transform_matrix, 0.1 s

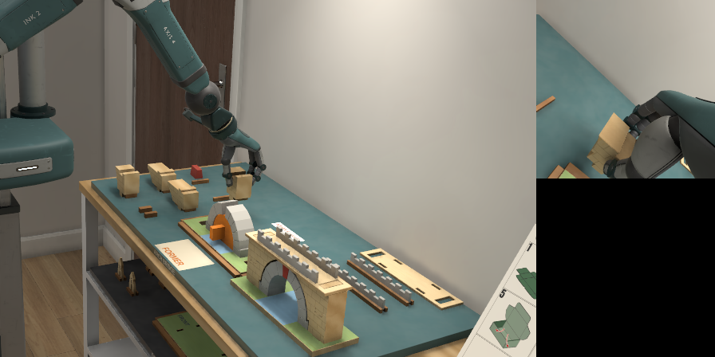R 49 612 123, 0 0 -100, 1 100 0, 35, tips 15 19 124, 21 70 125, 4 70 125. Base. Camera 1460 -205 732, -79 50 -35, 51 86 7
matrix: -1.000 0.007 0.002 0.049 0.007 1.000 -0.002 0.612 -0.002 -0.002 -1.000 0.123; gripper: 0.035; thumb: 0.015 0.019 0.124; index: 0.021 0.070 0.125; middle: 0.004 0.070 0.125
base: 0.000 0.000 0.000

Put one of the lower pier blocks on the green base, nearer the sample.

matrix: -1.000 0.007 0.001 0.049 0.007 1.000 -0.002 0.612 -0.001 -0.002 -1.000 0.124; gripper: 0.020; thumb: 0.015 0.034 0.121; index: 0.021 0.063 0.124; middle: 0.004 0.064 0.124
base: 0.058 0.000 0.000
